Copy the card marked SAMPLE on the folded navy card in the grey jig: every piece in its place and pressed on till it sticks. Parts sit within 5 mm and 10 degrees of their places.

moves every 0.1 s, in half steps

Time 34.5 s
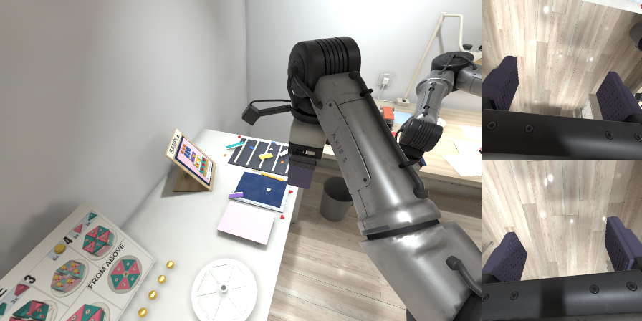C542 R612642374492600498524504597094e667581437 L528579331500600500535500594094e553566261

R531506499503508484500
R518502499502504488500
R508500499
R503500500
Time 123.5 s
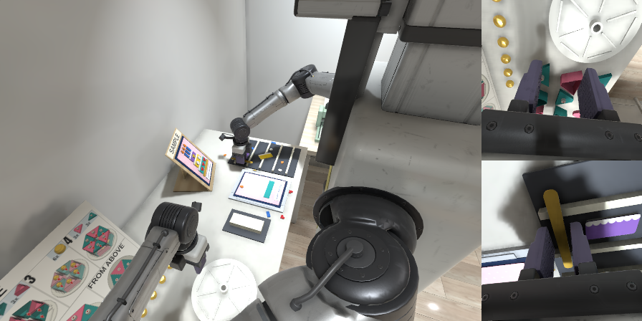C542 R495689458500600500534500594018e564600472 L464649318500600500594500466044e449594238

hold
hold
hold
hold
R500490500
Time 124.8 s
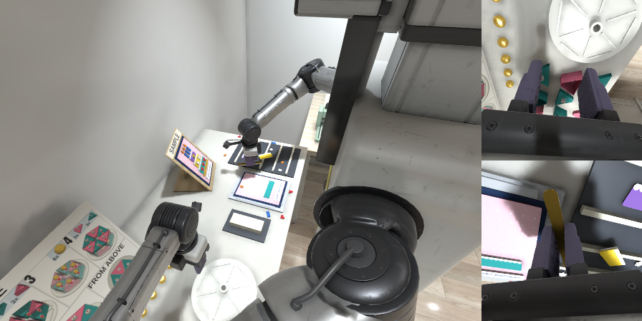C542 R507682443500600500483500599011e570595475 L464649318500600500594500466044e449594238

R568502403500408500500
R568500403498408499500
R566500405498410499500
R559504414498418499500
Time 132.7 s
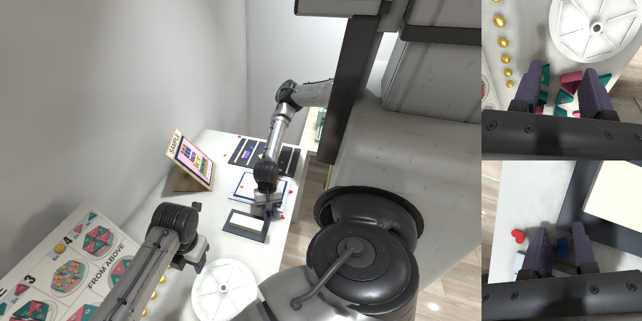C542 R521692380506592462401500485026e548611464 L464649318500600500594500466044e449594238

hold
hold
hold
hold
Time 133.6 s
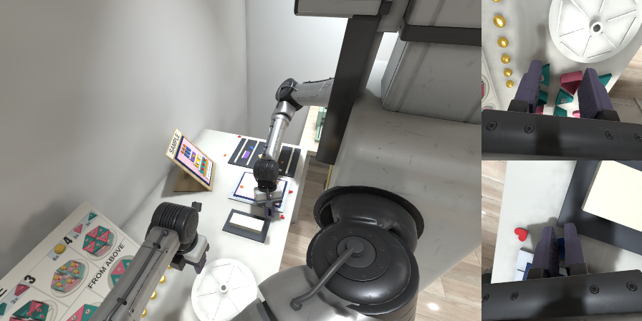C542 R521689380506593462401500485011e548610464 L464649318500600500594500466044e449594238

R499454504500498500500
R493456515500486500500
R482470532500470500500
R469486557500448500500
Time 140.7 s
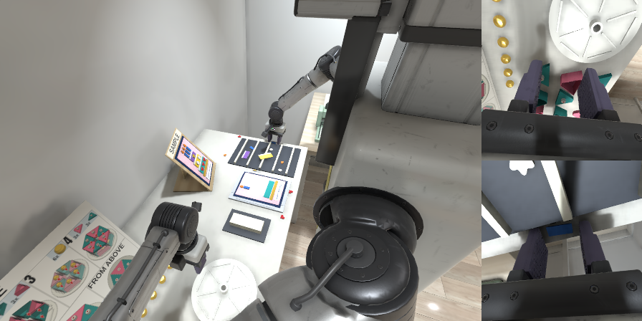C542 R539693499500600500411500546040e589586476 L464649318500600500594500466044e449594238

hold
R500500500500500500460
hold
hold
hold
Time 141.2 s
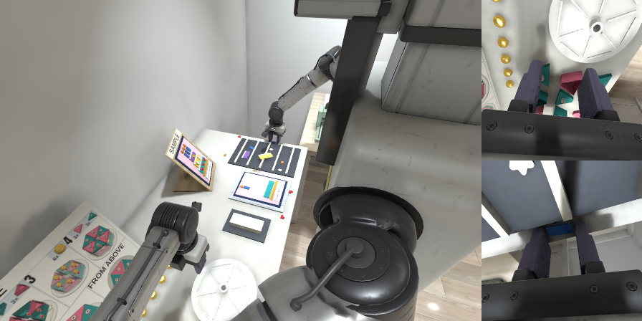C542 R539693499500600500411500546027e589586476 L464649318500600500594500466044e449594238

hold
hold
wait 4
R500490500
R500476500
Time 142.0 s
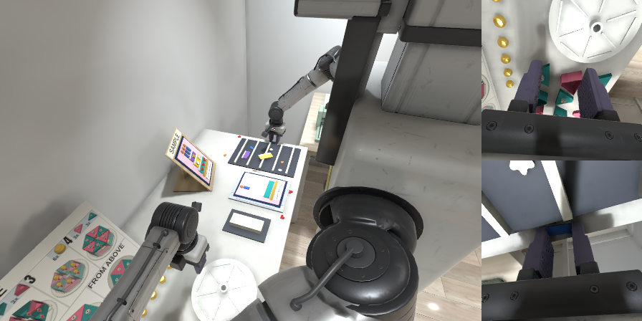C542 R539692499500600500411500546025e589585476 L464649318500600500594500466044e449594238

R500458500
R497450495
R489458478500498500500
R478472457
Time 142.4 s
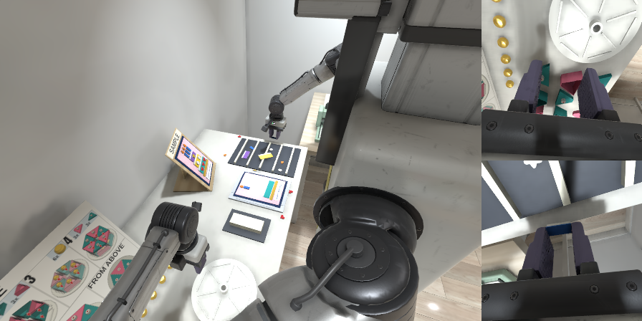C542 R539684497500600501411499546025e595582476 L464649318500600500594500466044e449594238

R465488428498496499500
R456498405498496499500e476498504
R447502391500494500500e462500506
R445500386500494500500
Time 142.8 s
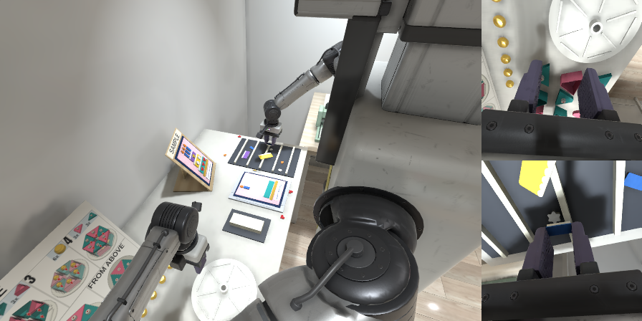C542 R530682480500600501410500543025e591581477 L464649318500600500594500466044e449594238

R445500386500494500500
R448500386497494500500
R446500385497494500500
R445500386500494500500e420516497
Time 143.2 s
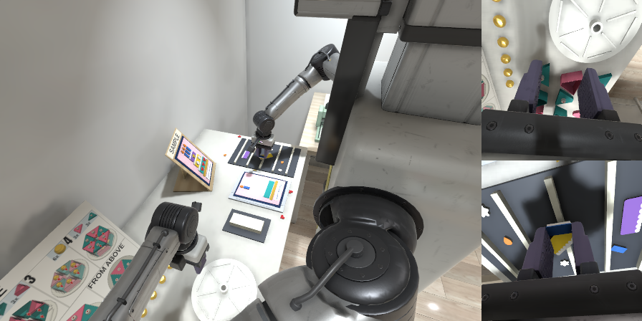C542 R519682456500600500408500539025e580585477 L464649318500600500594500466044e449594238

R443500385500494500500e407518492
R445500389
R452506397500496500500
R459510411500496500500
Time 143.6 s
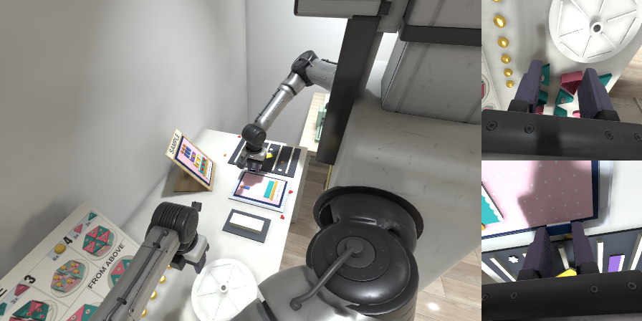C542 R508682434500600501407500536025e561589475 L464649318500600500594500466044e449594238

R470510435500496500500
R481510459
R491506482
hold
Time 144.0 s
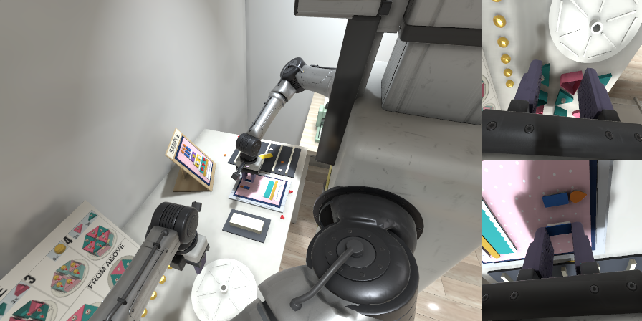C542 R503684424500600501406500535025e552593471 L464649318500600500594500466044e449594238

hold
hold
hold
R500506500499498502500
R500510500
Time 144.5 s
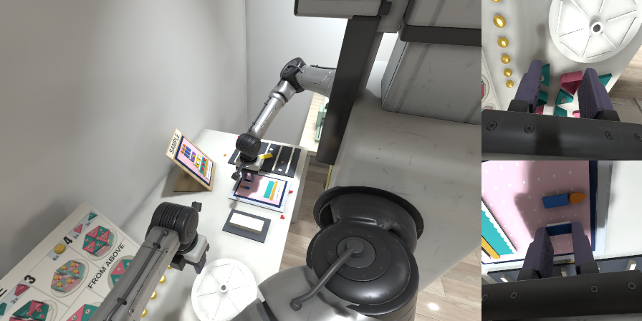C542 R503685424500600500406500534025e552593472 L464649318500600500594500466044e449594238

R502518501
R500522500
R500522500
R500518500
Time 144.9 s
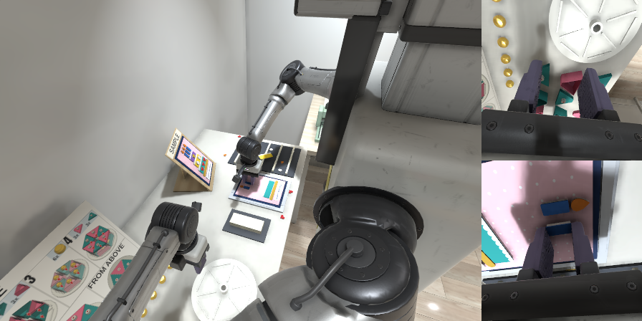C542 R503689424499600500406499534025e552596471 L464649318500600500594500466044e449594238

R502512501
R500506500
R500504500
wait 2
R500504500501500498515
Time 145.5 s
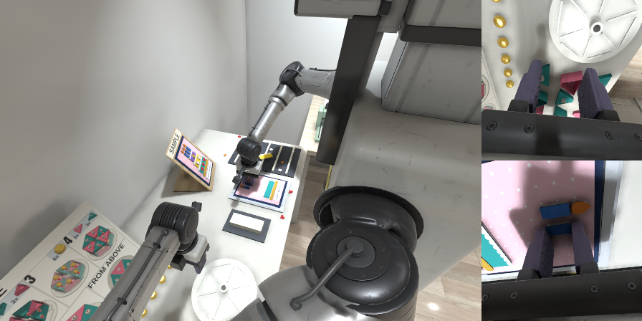C542 R503690424499600500406499534025e552596470 L464649318500600500594500466044e449594238

R500504500501500498505
hold
R500504500500500500500
hold
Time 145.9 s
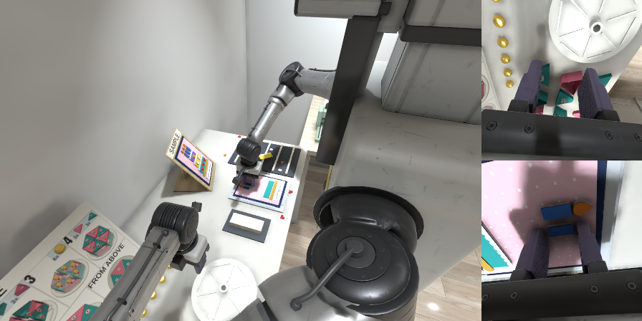C542 R503690424500600500406500534031e551597470 L464649318500600500594500466044e449594238

hold
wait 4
R500490500e497488503
R502478501
R502466507502496501500
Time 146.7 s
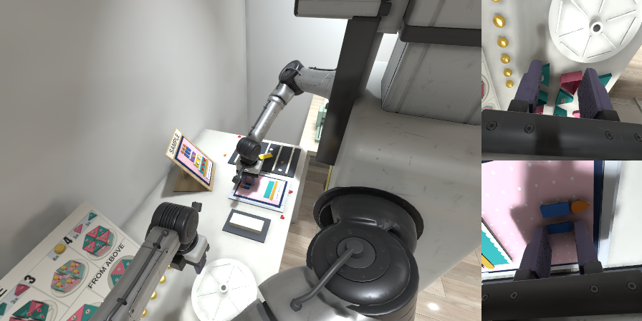C542 R503688424500600500406500534030e551595471 L464649318500600500594500466044e449594238

R509460518503492503540
R519468541508480509540
R530480568514468514540
R543488593519454518540
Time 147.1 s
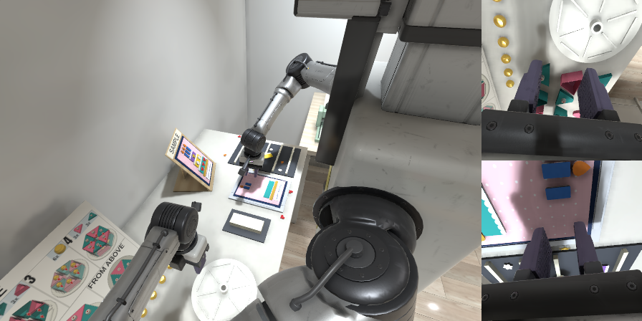C542 R507682432494600505402493521030e560590474 L464649318500600500594500466044e449594238

R550488607523448519540
R554486615528446520537e629476512
R553486612532446518500
R551488605534450515500
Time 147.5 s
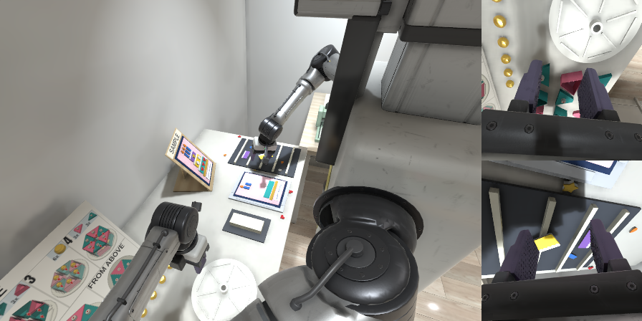C542 R517679454476595518404480481066e585584477 L464649318500600500594500466044e449594238

R543490593531456512500
R532492569524468509500
R521494545515480504500
R509496520507492503500
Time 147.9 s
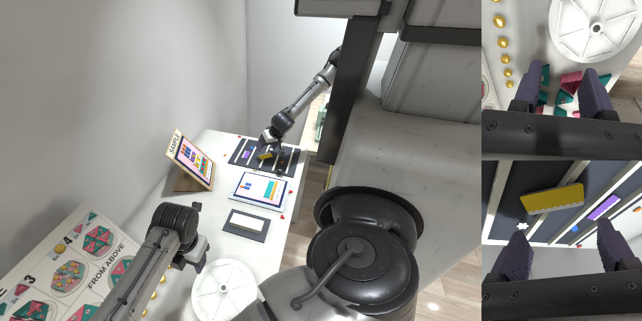C542 R525677469465590527413480455076e599581475 L464649318500600500594500466044e449594238

hold
R500500500500500500500
hold
hold
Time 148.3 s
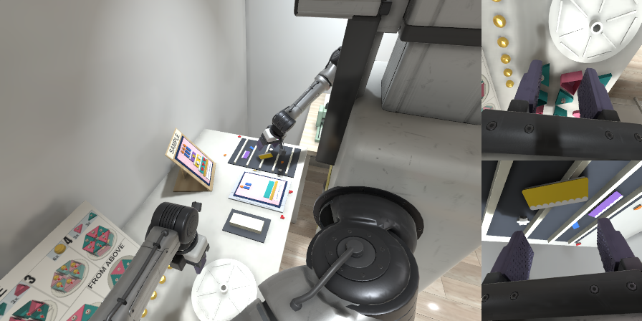C542 R525677470464589527414480453076e600581475 L464649318500600500594500466044e449594238

R497506500498502499500
R497512500497502497500
R494524498498500496500
R494532498
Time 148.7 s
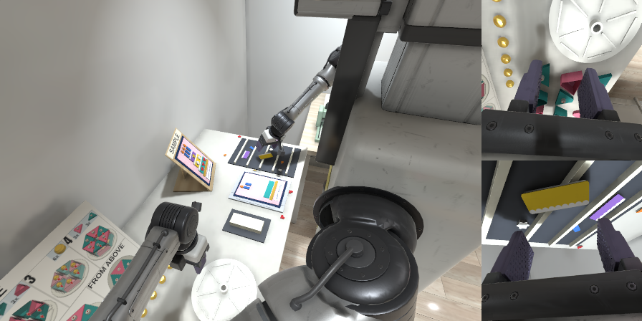C542 R524680470465590527413480454076e597582476 L464649318500600500594500466044e449594238

R493538497
R493536497
R497528497
R497516497
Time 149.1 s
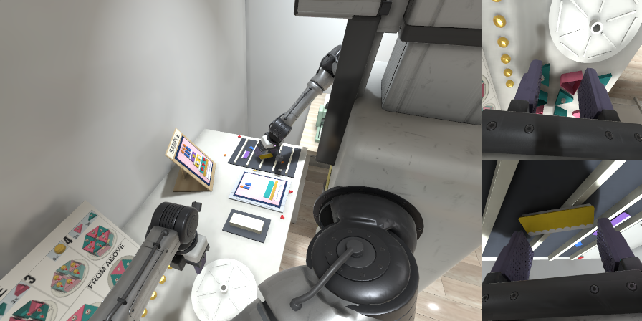C542 R523687469466590526414481454076e591585476 L464649318500600500594500466044e449594238

R500508500
hold
hold
R500498500500500500460
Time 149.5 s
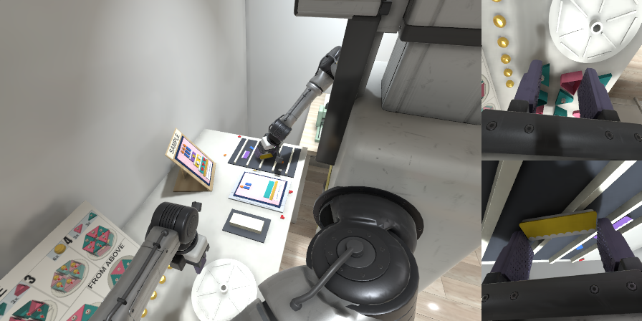C542 R523688469466590526413481454076e591586476 L464649318500600500594500466044e449594238

R500498500500500500460
R500500500500500500460
hold
R498500499500500500460
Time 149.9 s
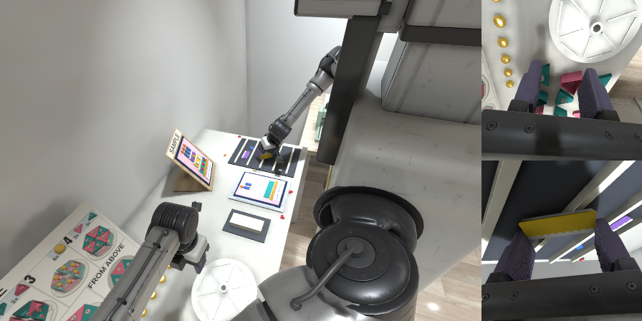C542 R523688469466590527413481454071e591586476 L464649318500600500594500466044e449594238

R498500499500500500490
R500500500499500502490
R500500500499500502490
hold
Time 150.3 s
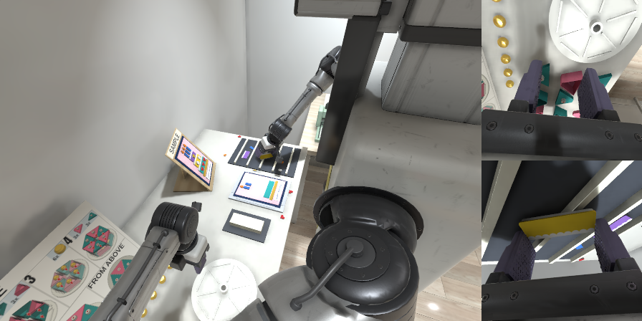C542 R523688469465590526414480454071e591586476 L464649318500600500594500466044e449594238

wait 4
R500490500
R500478500
R500464497501498498500
R499456492500496497500
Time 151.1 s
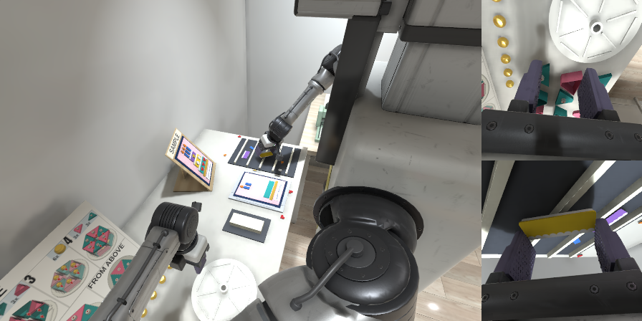C542 R523684469465590526414481453071e593584476 L464649318500600500594500466044e449594238

R493464471501488496500
R487480446503478493500
R479494414504466488500
R476500393504456485500
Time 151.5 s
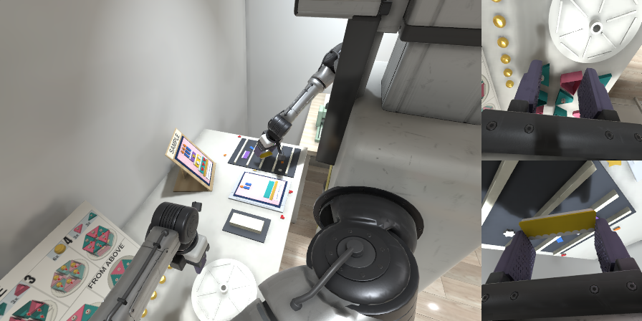C542 R520678459467591523421486441071e592583476 L464649318500600500594500466044e449594238

R475502385502452481500
R474502379501450480500
R474502379501450480500e410532494
R476504383501452480500
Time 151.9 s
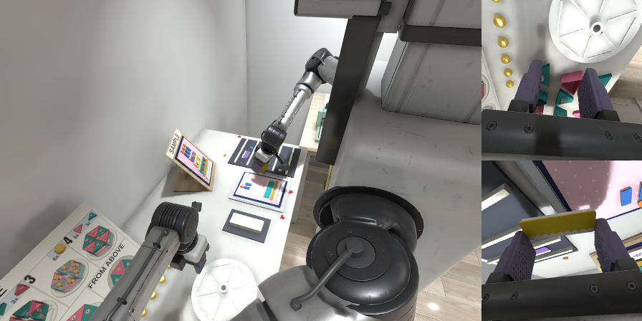C542 R515679434473595514445496417071e575588476 L464649318500600500594500466044e449594238

R481514403498460483500
R483522425498470486500
R491524457498482490500
R498520478
